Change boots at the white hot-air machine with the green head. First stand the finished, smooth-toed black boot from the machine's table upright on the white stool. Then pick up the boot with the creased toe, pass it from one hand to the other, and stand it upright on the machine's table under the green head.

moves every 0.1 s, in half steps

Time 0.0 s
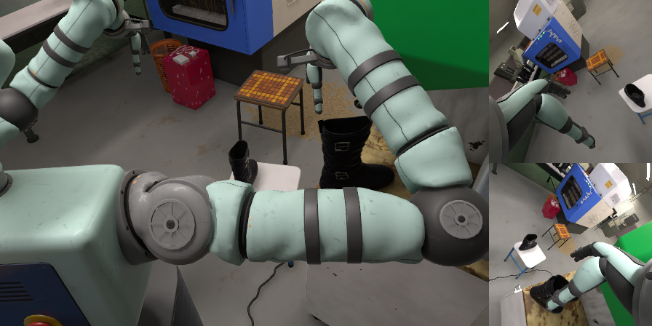C545 R522598392500600500500500600081t513490603i518589604m503590605e545584306 L425603449500600500499500400081t513510603i518411604m503411605e367598399

R497496497 L497496497
R497502497501498498500t500502500i500499500m500499500
R495510495505496496500t500509503i500494502m500497501
R492528494508492492500t500502501i500498501m500497500
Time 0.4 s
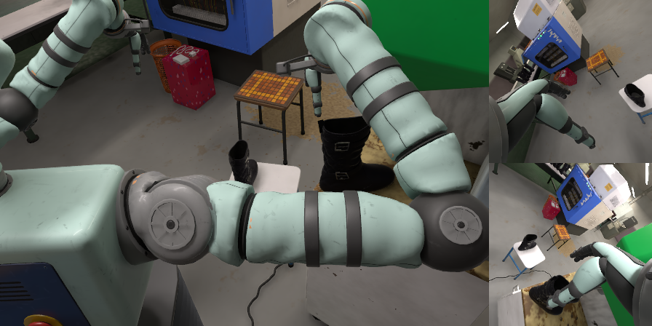C545 R521600392502600502498498600081t513494604i518586605m503588606e545585305 L425603449500600500499500400081t513510603i518411604m503411605e367598399

R492546492513488486500
R492566492516486481500
R491584498518484476500t500499500
R493594506520486474500
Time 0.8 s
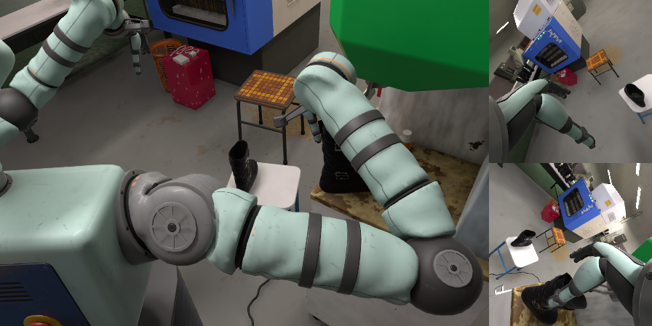C545 R521617392517597516486487598081t512492604i518586605m503586605e544598299 L425603449500600500499500400081t513510603i518411604m503411605e367598399

R497596513518488474500
R501594518515492473500e475586492
R504590522513496472500e471586500
R506580521511500470500
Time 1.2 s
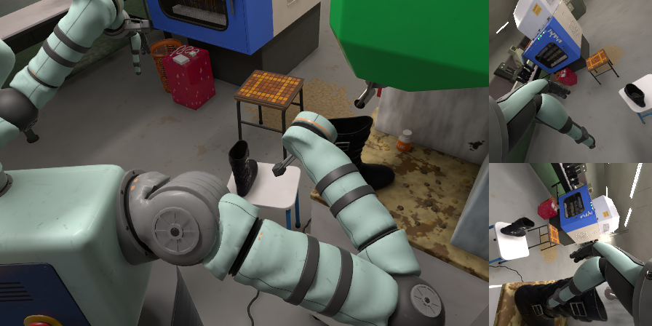C545 R522638397536589527477480595081t512493604i518586605m503586605e538617296 L425603449500600500499500400081t513510603i518411604m503411605e367598399

R505564517508504467500
R501546512505508464500
R500528508503512464500
R500514506501512466500
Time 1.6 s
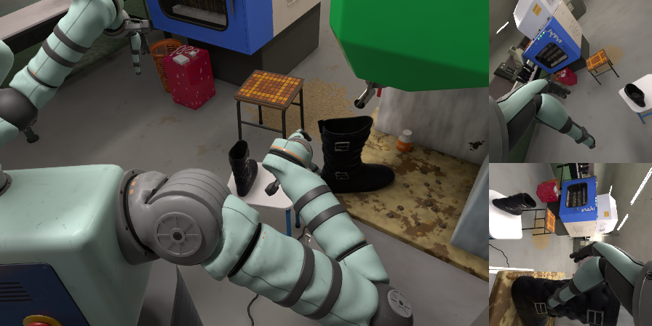C545 R523647400559576527478483596081t512493604i518586605m503586605e532630299 L425603449500600500499500400081t513510603i518411604m503411605e367598399

R499506504499514467500
R499498502499516465500
R495494504497514466500
R493490504494514469500
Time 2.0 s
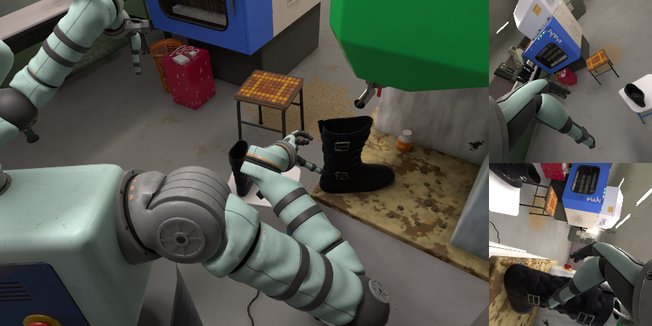C545 R524647401579558518485490598081t512493604i518586605m503586605e528638307 L425603449500600500499500400081t513510603i518411604m503411605e367598399

R493486504492516469500
R492482502491514474500
R490482503492510479500
R492486500494508485500
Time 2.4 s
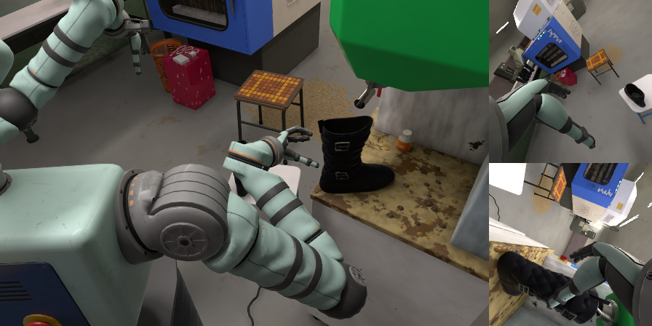C545 R522643402590544507494498600081t512493604i518586605m503586605e523645317 L425603449500600500499500400081t513510603i518411604m503411605e367598399

R496490499495506491500
R498492499
R498494499
hold
hold
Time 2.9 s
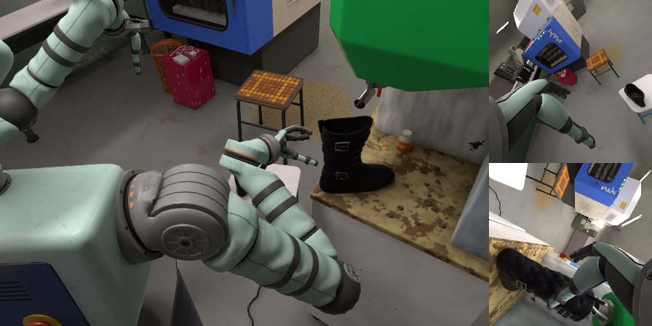C545 R522642402591542504495500600081t512493604i518586605m503586605e521647319 L425603449500600500499500400081t513510603i518411604m503411605e367598399

hold
hold
R497494497
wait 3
R510502497499500498500
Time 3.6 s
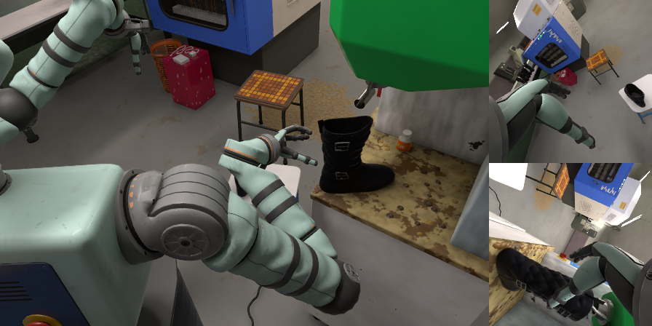C545 R522642402591542504495500600081t512493604i518586605m503586605e521647319 L425603449500600500499500400081t513510603i518411604m503411605e367598399

R524508498
R545518498500502500500e533468477
R560526498e540458473
R560526498e534458474
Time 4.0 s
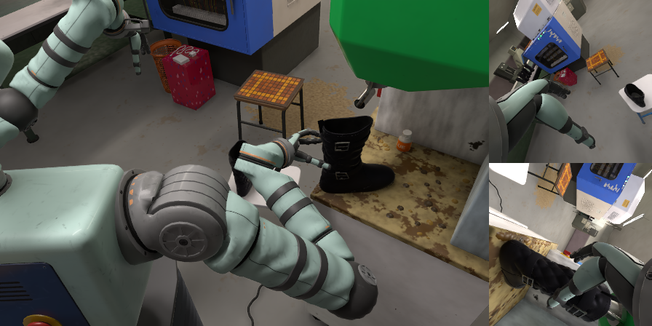C545 R532647401591541503496500600081t512493604i518586605m503586605e528640314 L425603449500600500499500400081t513510603i518411604m503411605e367598399

R552520500
R535512499
R518506497
R508500498
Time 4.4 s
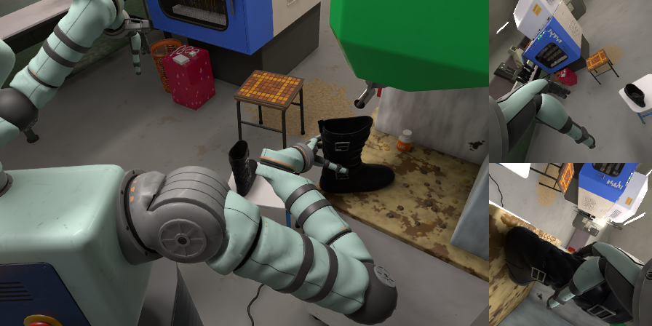C545 R540651402591541503496500600081t512493604i518586605m503586605e532635310 L425603449500600500499500400081t513510603i518411604m503411605e367598399

hold
R498496499
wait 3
Rt500505500i500497500m500495500
Ri500497500
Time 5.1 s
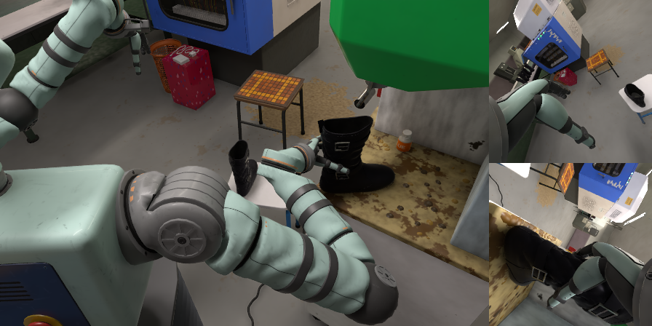C545 R541651402591541503496500600078t512494604i518584606m503584605e532635310 L425603449500600500499500400081t513510603i518411604m503411605e367598399

Rt500504500m500495500
Ri500501499m500495500
Rt500501500m500495500
Rt500501499m500495500
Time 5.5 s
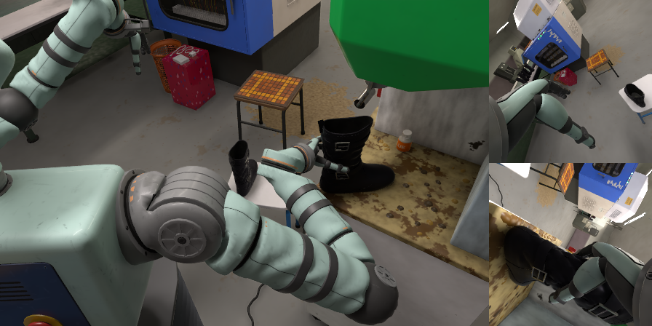C545 R541651402591541503496500600069t513498605i518580607m504578605e532635310 L425603449500600500499500400081t513510603i518411604m503411605e367598399

Rt500503500i500507498m500495500
Rm500495500
Rt500504500i500507498m500495500
Rm500501500
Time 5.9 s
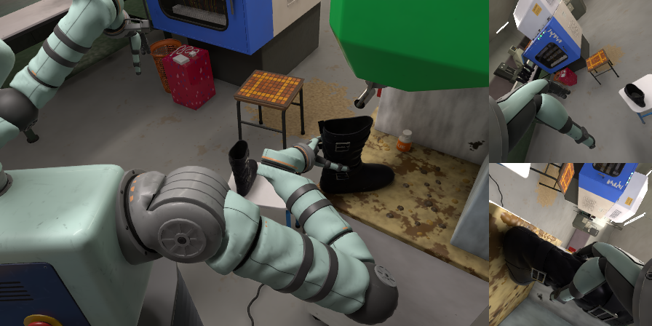C545 R540651402591541503496500600065t513502605i517584606m504574605e532635310 L425603449500600500499500400081t513510603i518411604m503411605e367598399

Rt500503500m500501500
Rt500503500m500502500
Rt500503500
Rt500503500
Rt500503500
Rt500503500
Rt500503500
Rt500499500
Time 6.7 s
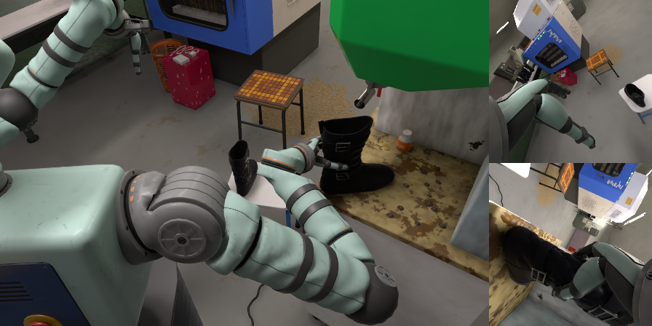C545 R541651402591541503496500600061t513507605i517586605m504576605e532635310 L425603449500600500499500400081t513510603i518411604m503411605e367598399

Rt500507500i500496501m500497500
Rt501519498i500487503m500493499
Rt502532493i500479502m500488498
Rt502531492i500481501m500487498
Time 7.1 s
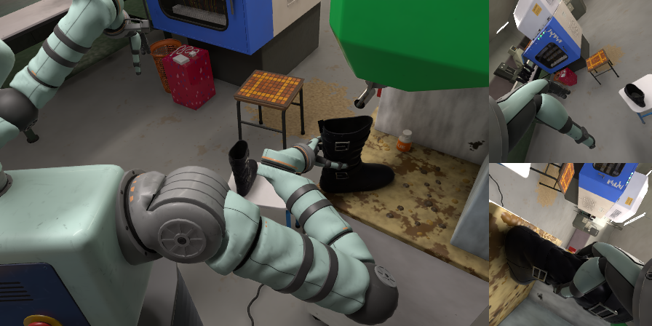C545 R541651402591541503496500600051t513512605i518575608m503575605e532635310 L425603449500600500499500400081t513510603i518411604m503411605e367598399

R498496499499500498500t502531491i499483499m500483497
R498496499500500494500t502531491i499483499m500481497
R497494497503498487500
R496492493503496481500i500484499
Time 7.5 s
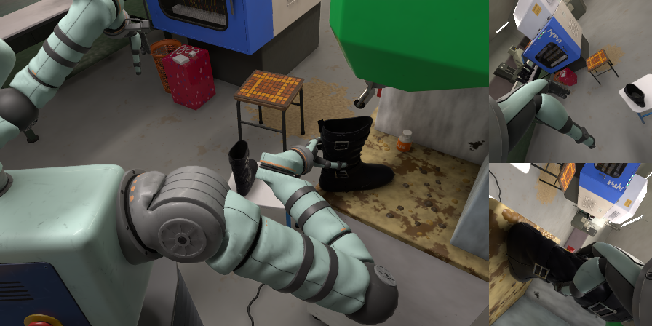C545 R541651402594535504495500600046t514514604i517573607m503573605e532635310 L425603449500600500499500400081t513510603i518411604m503411605e367598399

R495490489504494478500
R493490483505492480500
R492490477502490485500
R492490471502486491500e519460472
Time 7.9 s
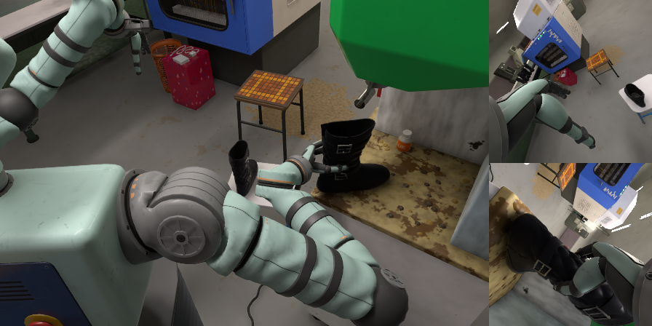C545 R540649398597522511488499599046t516514604i518573607m503572606e533631306 L425603449500600500499500400081t513510603i518411604m503411605e367598399

R492490469501484498500e522450467
R493484467500484500500t498530491e520446466
R494478471499486498500e513452472
R495476481501492498500e510466483
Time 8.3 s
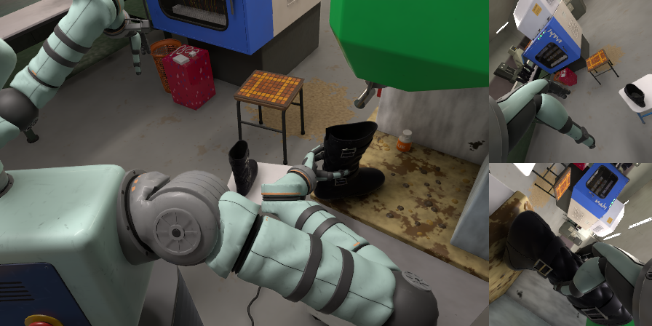C545 R538647392595522522477499597046t515514604i518573607m503573606e538620298 L425603449500600500499500400081t513510603i518411604m503411605e367598399

R495478491502496499500
hold
hold
hold
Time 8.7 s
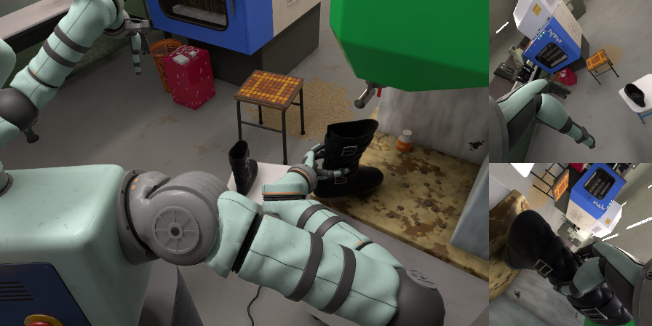C545 R538645392595522524476499597046t515514604i518573607m503573606e538617297 L425603449500600500499500400081t513510603i518411604m503411605e367598399

Rt497530491m501484496
R494490500
R486486504499502498500
R474480511
